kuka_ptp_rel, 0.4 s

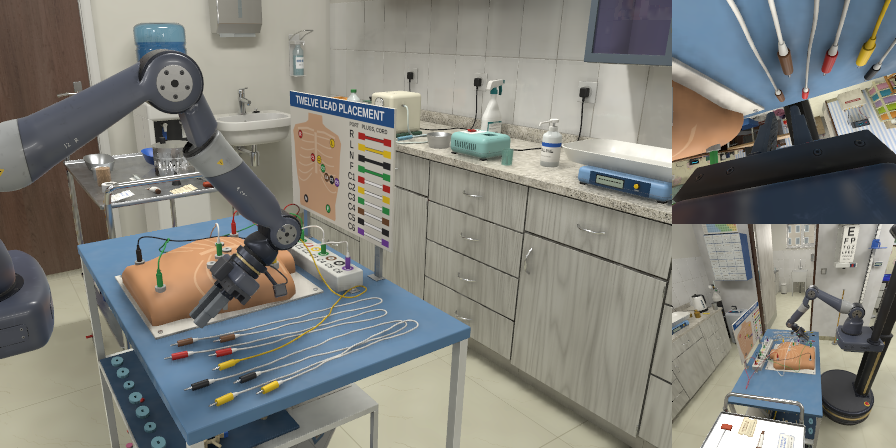R joints 6 73 69 -1 86 -1, 413 -40 53, -75 7 -66, -9 -100 0, 21. Torso joints 577. Base. Camera 110 -986 563, 51 80 -32, 84 -54 -1

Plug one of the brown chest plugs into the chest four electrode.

PTP_REL {A1 0.21, A2 3.95, A3 0.46, A4 0.49, A5 -1.47, A6 0.31}
